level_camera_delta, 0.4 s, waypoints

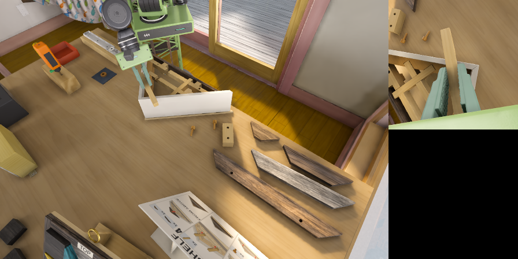R -196 540 555, 26 86 -44, -89 3 -46, 17. Base. Camera 703, -4 83 56, 100 5 0

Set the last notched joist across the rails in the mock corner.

R508496533501527501491 B500500500
